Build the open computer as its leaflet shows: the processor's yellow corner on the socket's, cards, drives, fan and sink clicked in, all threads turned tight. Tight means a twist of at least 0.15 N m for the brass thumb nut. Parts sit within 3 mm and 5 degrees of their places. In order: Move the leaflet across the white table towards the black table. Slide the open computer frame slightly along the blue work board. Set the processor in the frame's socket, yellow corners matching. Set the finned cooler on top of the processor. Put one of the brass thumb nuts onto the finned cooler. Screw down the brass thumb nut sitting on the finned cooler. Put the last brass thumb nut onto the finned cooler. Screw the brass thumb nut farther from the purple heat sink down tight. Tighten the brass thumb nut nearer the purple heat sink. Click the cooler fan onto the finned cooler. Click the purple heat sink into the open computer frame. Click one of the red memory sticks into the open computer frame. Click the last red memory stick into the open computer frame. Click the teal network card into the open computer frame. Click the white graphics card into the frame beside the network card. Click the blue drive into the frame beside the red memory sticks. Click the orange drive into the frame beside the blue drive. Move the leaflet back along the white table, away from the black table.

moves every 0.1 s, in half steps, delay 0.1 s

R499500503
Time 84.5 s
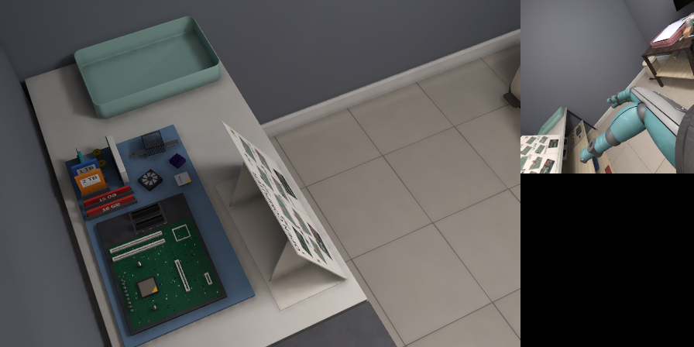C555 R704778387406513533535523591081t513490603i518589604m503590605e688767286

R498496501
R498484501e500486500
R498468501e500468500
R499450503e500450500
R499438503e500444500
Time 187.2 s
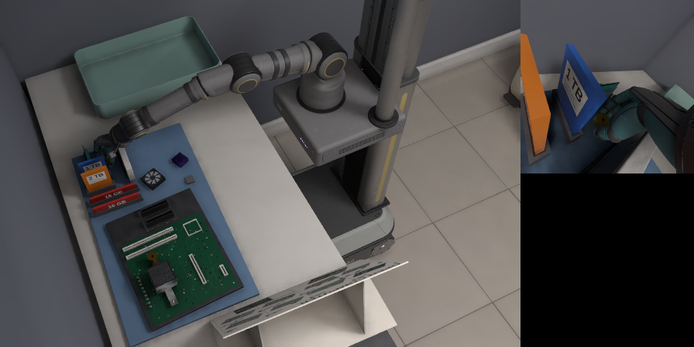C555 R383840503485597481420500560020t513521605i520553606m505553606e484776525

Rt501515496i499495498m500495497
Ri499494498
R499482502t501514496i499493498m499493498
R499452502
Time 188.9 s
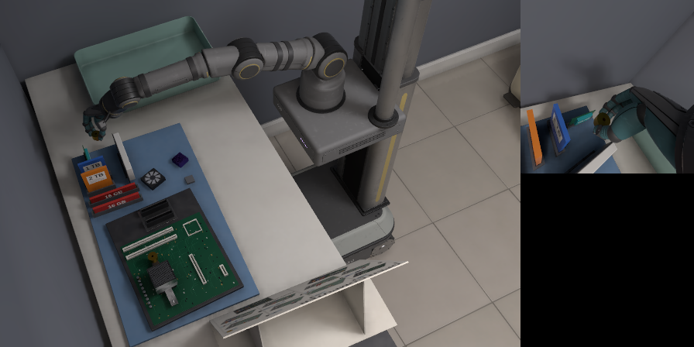C555 R383809503486597481420500560017t513524604i520553605m505554605e486765528

B500506500
B500515500
B500527500
B500538499
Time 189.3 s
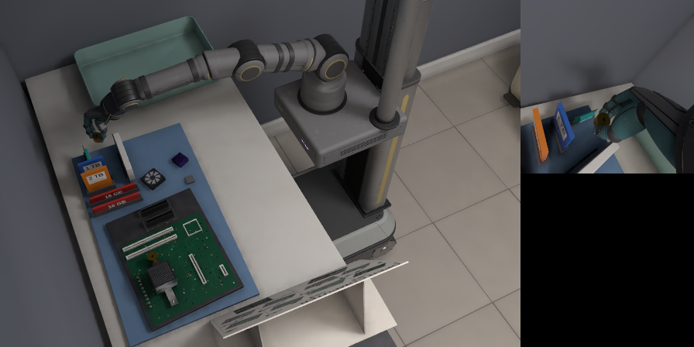C555 R385809499486597480420500560017t513524604i520553605m505554605e488766523

B500549499
B500557499
B500564499
B501568499
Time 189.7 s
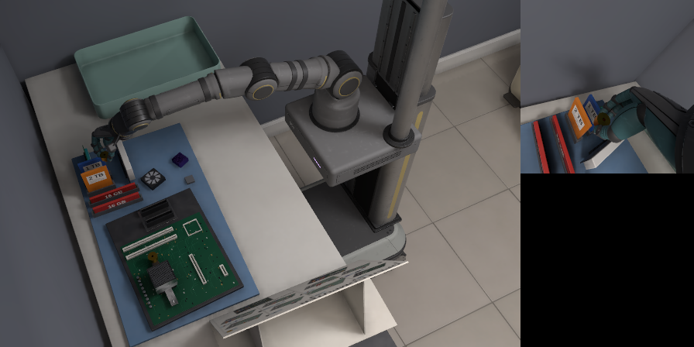C555 R395809479486597481420500560017t513524604i520553605m505554605e497766503

B501571499
B500572499
B500572499
B500569499
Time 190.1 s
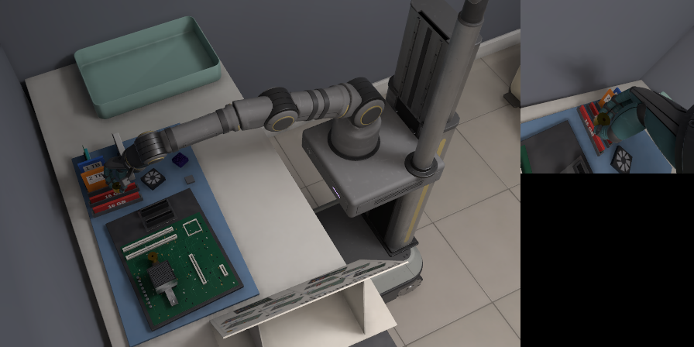C555 R405809456485597481420500560017t513524604i520553605m505554605e506766484

B500564499
B500557499
B500549499
B500539499
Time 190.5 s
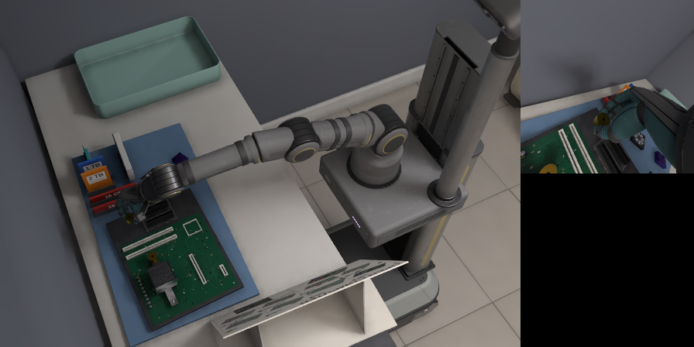C555 R416809434485597481420500561017t513524604i520553605m505554605e517766460

B500528500
B500517500
hold
hold
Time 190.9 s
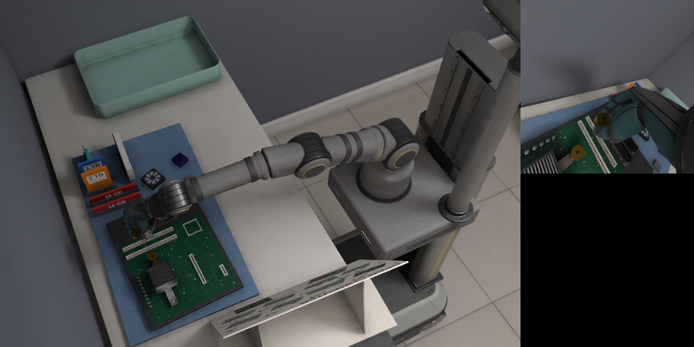C555 R420809425485597481421500561017t513524604i520553605m505554605e523766449

hold
hold
hold
hold
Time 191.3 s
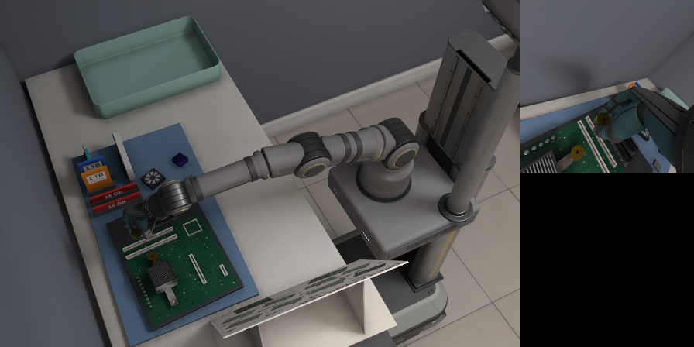C555 R420809425485597481421500561017t513524604i520553605m505554605e523766449

hold
R509486488500484500500
R517478472500464500500
R531482452500436500500
R541500436500416500500
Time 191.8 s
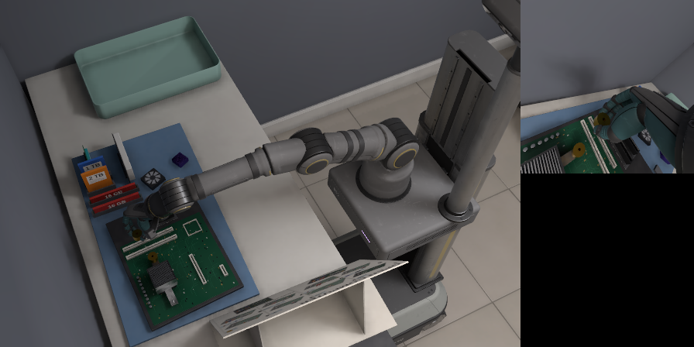C555 R422807421489597479412500548017t513524604i520553605m505554605e525760450

R547518426500402500500
R550528418498398499500
R551532416498396499500
R549532416498396499500
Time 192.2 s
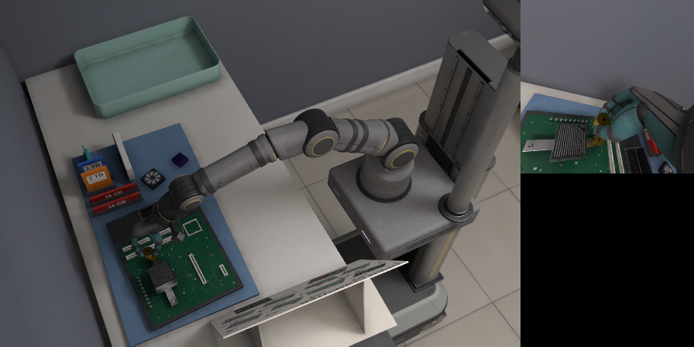C555 R430811409502597477400501495017t513524604i520553605m505554605e526754457

R548538418497396501500
R547544421497400501500t500513496
R539558436497416501500
R529568451498434499500
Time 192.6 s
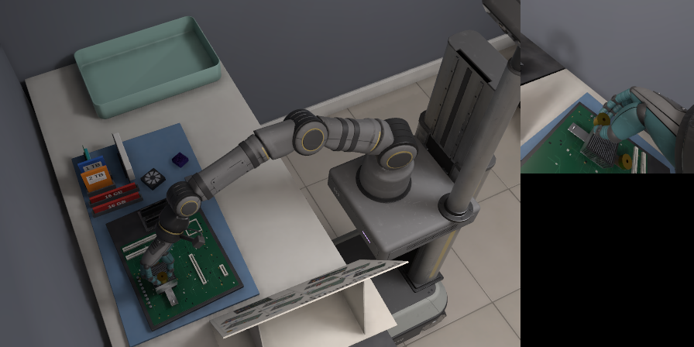C555 R438817397512597480415500448017t513524604i520553605m505554605e521759461

R519566473498460499500
R510552485498478499500
R504530495
hold
